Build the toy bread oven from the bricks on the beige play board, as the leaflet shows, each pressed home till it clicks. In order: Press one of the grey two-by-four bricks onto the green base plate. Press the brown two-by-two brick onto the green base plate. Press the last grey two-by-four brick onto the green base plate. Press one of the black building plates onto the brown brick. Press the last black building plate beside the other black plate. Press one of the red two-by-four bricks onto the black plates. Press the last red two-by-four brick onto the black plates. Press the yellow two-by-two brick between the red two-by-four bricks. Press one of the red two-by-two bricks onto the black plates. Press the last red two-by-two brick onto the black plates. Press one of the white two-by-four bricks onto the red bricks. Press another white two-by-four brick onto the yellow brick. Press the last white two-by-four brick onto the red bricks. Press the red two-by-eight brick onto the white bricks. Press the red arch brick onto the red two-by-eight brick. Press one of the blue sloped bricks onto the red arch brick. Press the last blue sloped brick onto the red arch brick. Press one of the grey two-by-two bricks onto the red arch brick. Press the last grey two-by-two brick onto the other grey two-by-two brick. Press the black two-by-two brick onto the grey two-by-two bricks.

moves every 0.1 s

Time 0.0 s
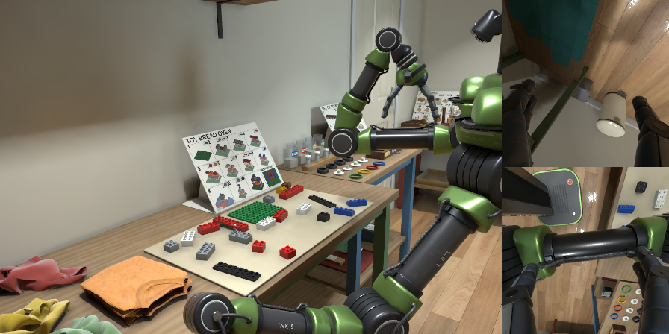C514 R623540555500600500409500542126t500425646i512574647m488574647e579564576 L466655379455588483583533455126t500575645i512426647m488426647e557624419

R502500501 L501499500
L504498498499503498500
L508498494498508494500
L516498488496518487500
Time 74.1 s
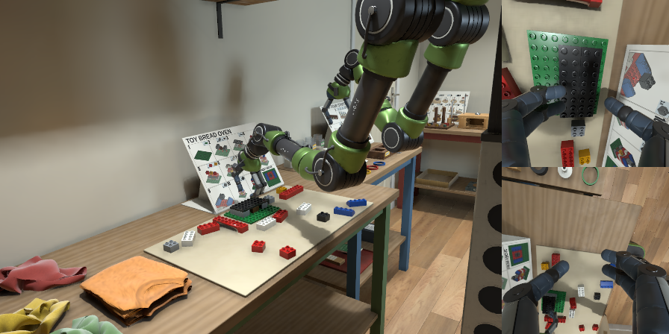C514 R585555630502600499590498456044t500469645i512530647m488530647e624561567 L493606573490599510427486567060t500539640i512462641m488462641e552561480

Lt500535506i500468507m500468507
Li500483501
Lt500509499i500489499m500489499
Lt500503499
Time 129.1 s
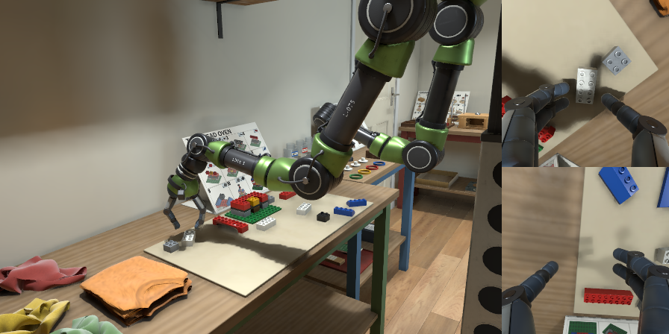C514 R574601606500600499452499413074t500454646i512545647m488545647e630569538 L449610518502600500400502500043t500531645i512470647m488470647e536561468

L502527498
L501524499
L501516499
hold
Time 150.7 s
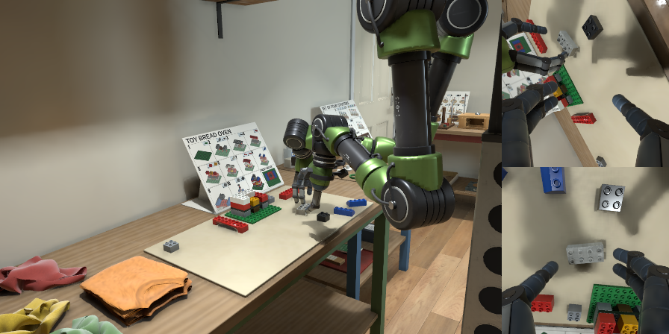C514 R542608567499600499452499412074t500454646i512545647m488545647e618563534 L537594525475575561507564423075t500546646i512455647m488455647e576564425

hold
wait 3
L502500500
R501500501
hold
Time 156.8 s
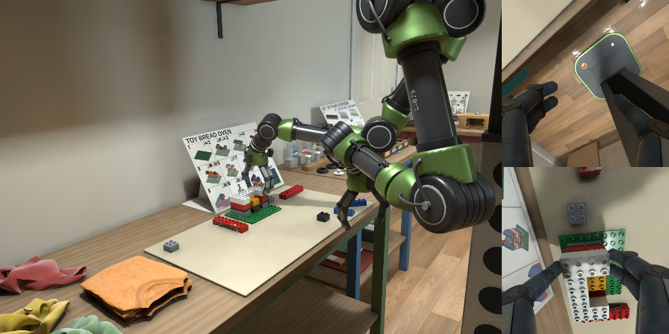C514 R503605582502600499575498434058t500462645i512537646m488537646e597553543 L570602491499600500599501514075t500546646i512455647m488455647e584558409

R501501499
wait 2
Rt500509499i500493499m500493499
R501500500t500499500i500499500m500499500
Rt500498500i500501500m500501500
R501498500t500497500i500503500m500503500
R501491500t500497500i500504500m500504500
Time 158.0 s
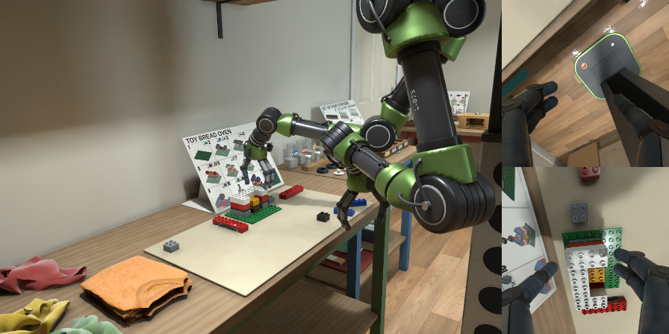C514 R502599582502600499575498434076t500453645i512546647m488546646e596553544 L570602491499600500599501514075t500546646i512455647m488455647e584558409

R481492515
R478498518501500501500
R480502516
R487507511
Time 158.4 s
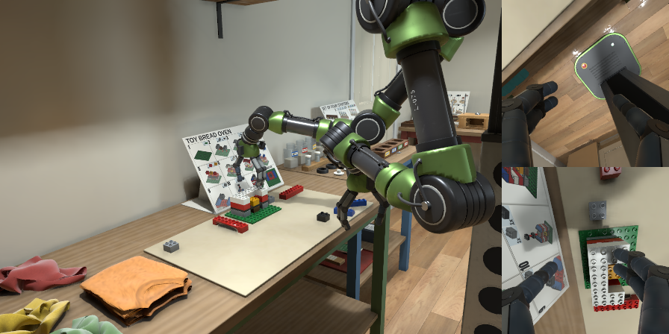C514 R495599588501600500575499434076t500453645i512546647m488546646e590548547 L570602491499600500599501514075t500546646i512455647m488455647e584558409

R495511505500500501500
R499514502
R501517500
R502519499
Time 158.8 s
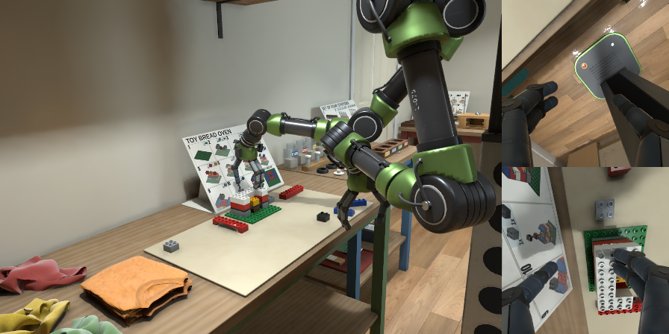C514 R494602589501600500575499434076t500453645i512546646m488546646e588547548 L570602490499600500599501514075t500546646i512455647m488455647e584557408

R503522499i500501501m500501501
R502519499501500501500i500502501
Rm500501502
R504518498i500501502m500501502
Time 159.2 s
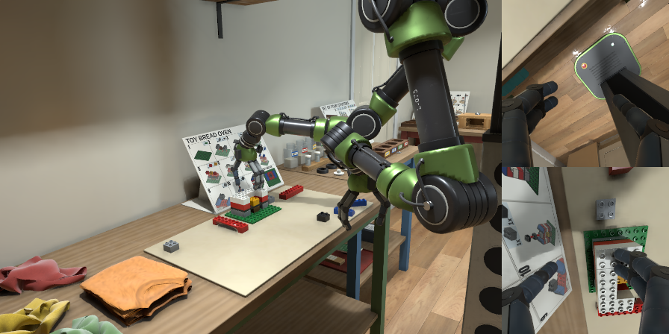C514 R493603589502600499576498435077t500453645i512547645m488547645e586545549 L571602490499600500599501514075t500546646i512455647m488455647e584558409

R504518498
hold
hold
R504506498t500509501i500490502m500490502
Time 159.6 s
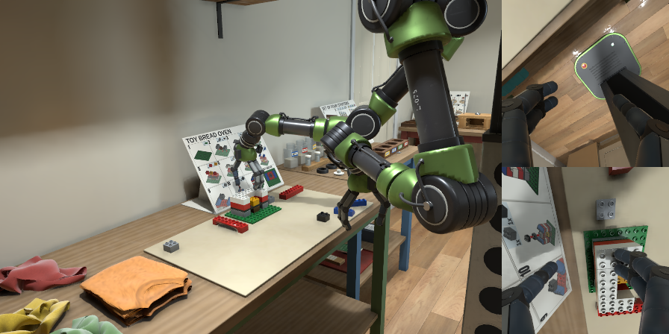C514 R493603589502600498576497435076t500453645i512547646m488546646e586545549 L570602490499600500599501514075t500546646i512455647m488455647e584558409

R505495498t500513500i500487501m500487501
R504486499t500512500i500487501m500487501
R506479502t500505500i500488500m500488500
R524477512501501502500t500505500i500495500m500495500
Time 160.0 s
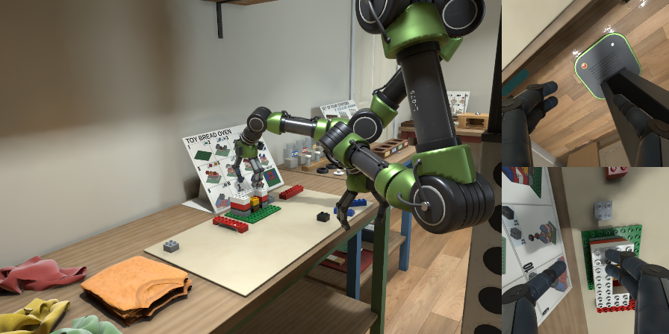C514 R495599589501600500575499434051t500465645i512533647m488533647e588547548 L570602491499600500599501514075t500546646i512455647m488455647e584558409

R546480523500502501500t500501500
R563491532500503500500t500506499i500497499m500497499
R570502536500503499500t500502500i500498500m500498500
R569517536499503499500t500505499i500496499m500496499
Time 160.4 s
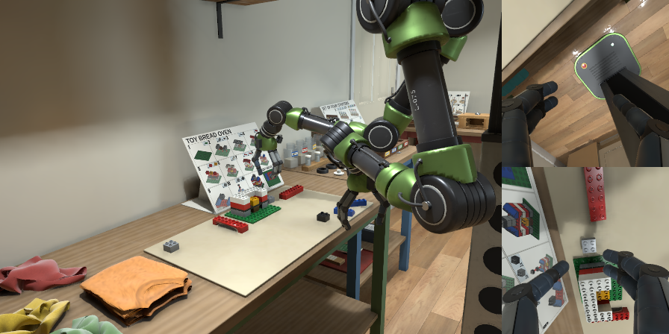C514 R512596597500600500574500432045t500469645i512532646m488532646e601554548 L570602491499600500599501514075t500546646i512455647m488455647e584558408

R564528534499503499500t500499500i500499500m500499500
R548533525
R531531515500502499500t500498501
R515521507
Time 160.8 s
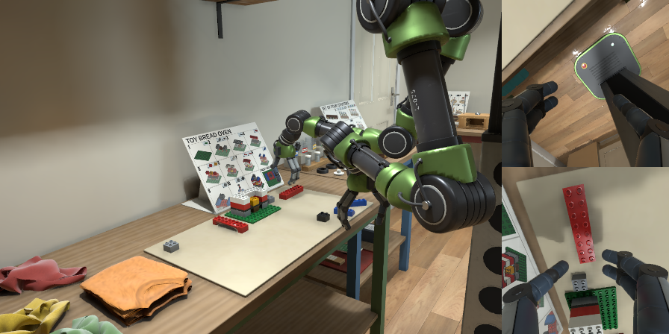C514 R529605606501600499572498430045t500468645i512531646m488530646e613559547 L570602491499600500599501514075t500546646i512455647m488455647e584558409

hold
hold
hold
hold
hold
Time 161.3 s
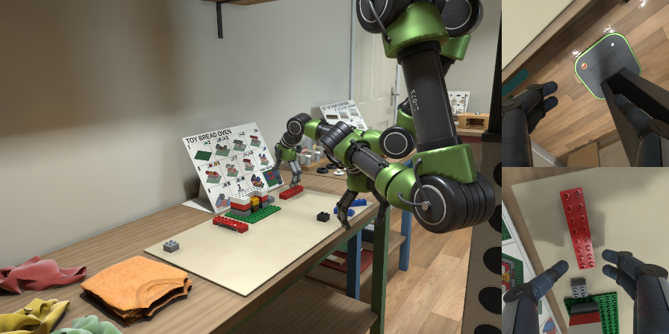C514 R531608607502600499571498430045t500468646i512531646m488530646e614560547 L570602491499600500599501514075t500546646i512455647m488455647e584558409

R502512500
R502523501
R502529501
R502525501
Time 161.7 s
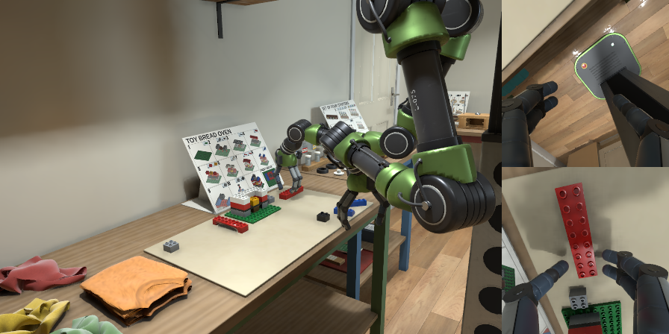C514 R531614607502600499571498430045t500468646i512531646m488530646e614560547 L570602491499600500599501514075t500546646i512455647m488455647e584558409

R501516500
R501508499
hold
hold
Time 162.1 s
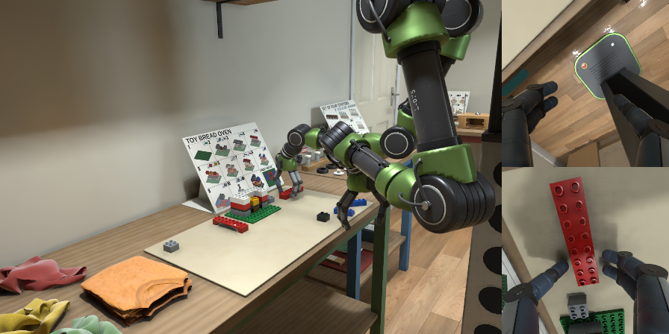C514 R531618607502600499571498430045t500468646i512531646m488530646e614560547 L570602491499600500599501514075t500546646i512455647m488455647e584558409

hold
Rt500505500i500497501m500496501
Ri500496501
Rt500505500i500495500m500495500
Rt500505500i500494500m500494500
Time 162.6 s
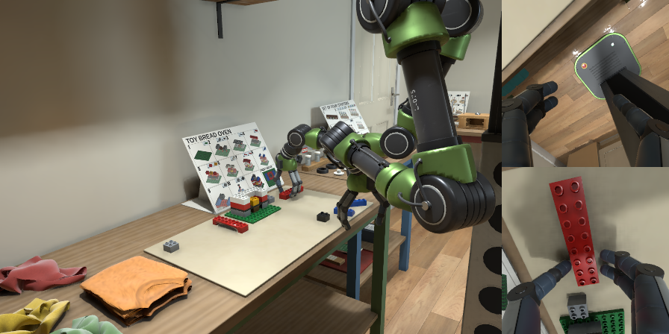C514 R531618607502600499571498430037t500473646i512527647m488527647e614560547 L570602491499600500599501514075t500546646i512455647m488455647e584558409

Rt500505500i500494500m500494500
Rt500505500i500495500m500495500
Rt500501500i500495500m500499500
Ri500494500
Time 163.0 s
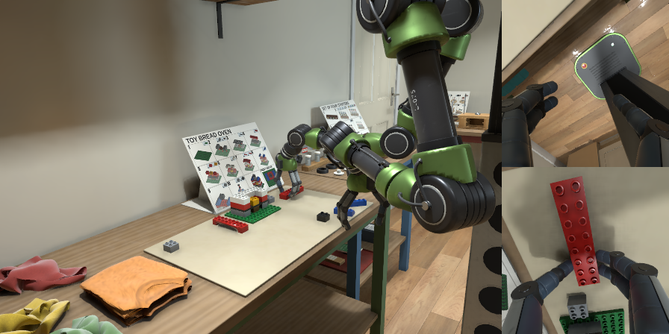C514 R531618607502600499571498430029t500476646i512522647m488524647e614560547 L570602491499600500599501514075t500546646i512455647m488455647e584558409

Rt500502499i500499499m500497499
Rt500509497i500496498m500493498
Rt500515495i500492497m500488497
Rt500518494i500488496m500486496
R501498500i500487496
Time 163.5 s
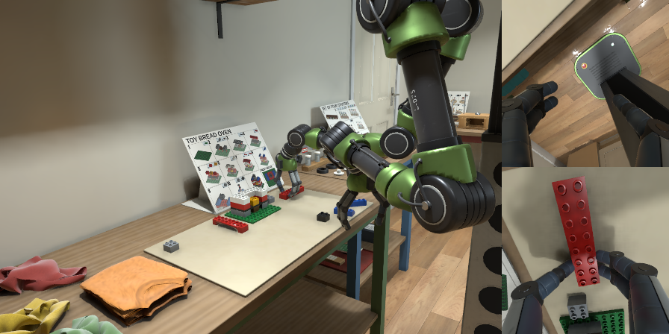C514 R531618607502600499571498430027t500478645i512521646m488523647e614560547 L570602491499600500599501514075t500546646i512455647m488455647e584558409

R501492500
R499483498
R491467490
R480453481499499500500
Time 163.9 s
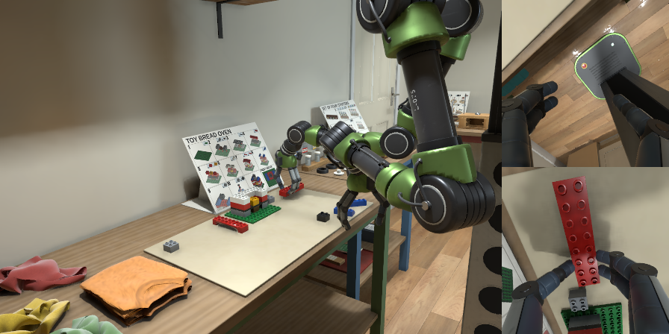C514 R531615607502600499571498430026t500478645i512521646m488523647e614560547 L570602491499600500599501514075t500546646i512455647m488455647e584558409

R467450469499498500500
R458455460499497499500
R451465453
R447473450499497499500
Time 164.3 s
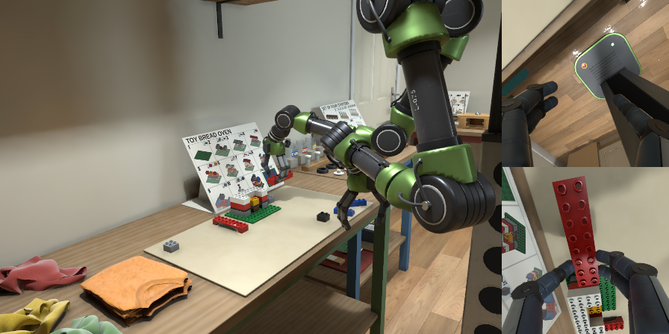C514 R517599595502600498573497432026t500478645i512521646m488523647e605557546 L570602491499600500599501514075t500546646i512455647m488455647e584558409

R445480448499497499500
R444486447499497499500
R444494447499497499500
R447502449
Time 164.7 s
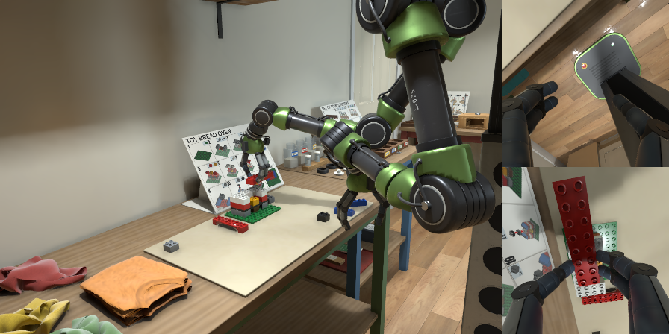C514 R500594581504600497575496434026t500478645i512521646m488523647e591550544 L570602491499600500599501514075t500546646i512455647m488455647e584558409

R461510462499498500500
R476514476
R490511490
R497506496
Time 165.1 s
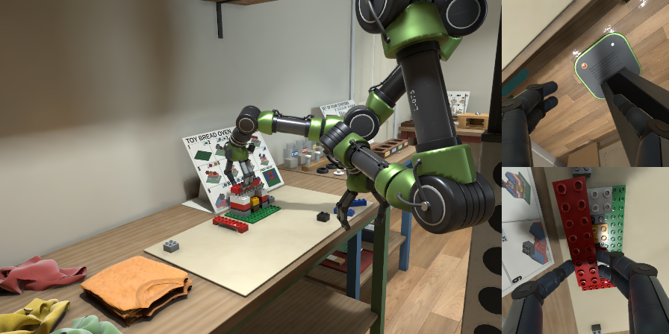C514 R487598569505600497576494436026t500478645i512521646m488523647e582544542 L570602491499600500599501514075t500546646i512455647m488455647e584558408

hold
hold
hold
hold
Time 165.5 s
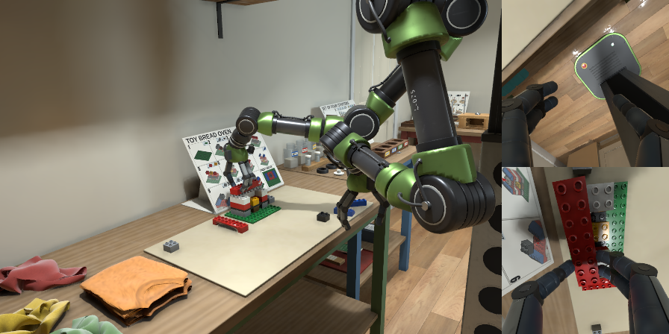C514 R486598569504600496576495436026t500478645i512521646m488523647e582544541 L570602491499600500599501514075t500546646i512455647m488455647e584558408

R501500501501504501500
R501501502502508501500
R502502501502508501500
hold
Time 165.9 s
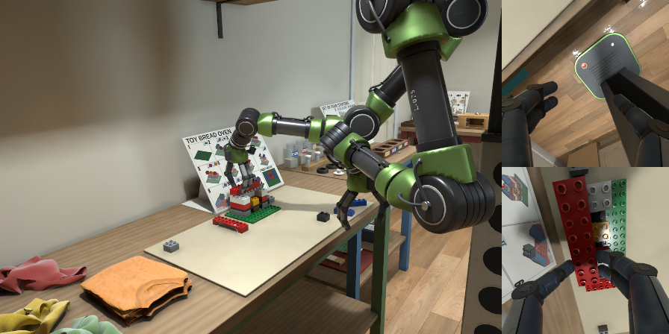C514 R486599570503600498572496430026t500478645i512521646m488523647e582544541 L570602491499600500599501514075t500546646i512455647m488455647e584558408

R501501500
R501501500
R501501500t500515495m500485495
R501501500
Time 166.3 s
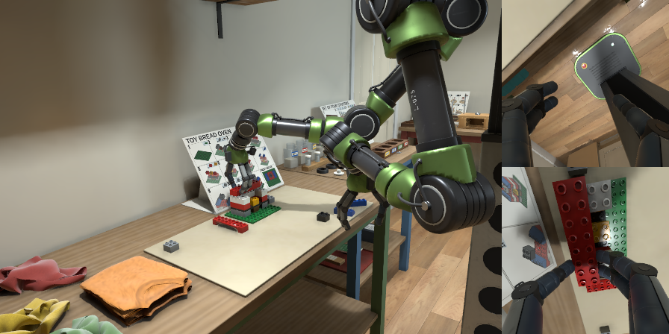C514 R486600570503600498571497430026t500478645i512521646m488523647e582544541 L570602491499600500599501514075t500546646i512455647m488455647e584558408

R501502500
R501502500
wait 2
Rt500511497i500490497m500489497
R502500500t500504499i500497499m500496499
Rt500499500i500501500m500501500
